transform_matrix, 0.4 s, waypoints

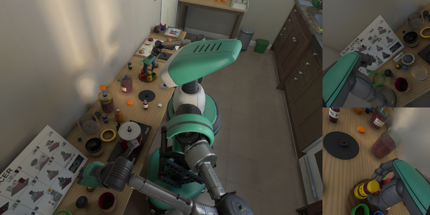R 276 -578 97, -1 0 -100, 77 64 0, 37, tips 14 21 124, 24 73 125, 6 73 126, -10 42 59, -22 40 54. L 345 391 355, 0 0 -100, -94 34 0, 96, tips 15 12 123, 21 -106 124, 4 -106 125, -13 -107 122, -28 -104 102. Base. Camera 165 607 996, 0 -66 -75, -100 -5 6
right matrix: -0.639 0.769 -0.008 0.276 0.769 0.639 0.003 -0.578 0.007 -0.004 -1.000 0.097; gripper: 0.037; thumb: 0.014 0.021 0.124; index: 0.024 0.073 0.125; middle: 0.006 0.073 0.126; ring: -0.010 0.042 0.059; little: -0.022 0.040 0.054
left matrix: -0.339 -0.941 0.000 0.345 -0.941 0.339 -0.001 0.391 0.001 0.000 -1.000 0.355; gripper: 0.096; thumb: 0.015 0.012 0.123; index: 0.021 -0.106 0.124; middle: 0.004 -0.106 0.125; ring: -0.013 -0.107 0.122; little: -0.028 -0.104 0.102
base: 0.000 0.000 0.000

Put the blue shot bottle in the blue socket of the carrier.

right matrix: -0.633 0.774 -0.008 0.278 0.774 0.633 0.003 -0.575 0.007 -0.004 -1.000 0.115; gripper: 0.038; thumb: 0.014 0.020 0.124; ring: -0.010 0.041 0.065; little: -0.022 0.040 0.057
left middle: 0.004 -0.106 0.126
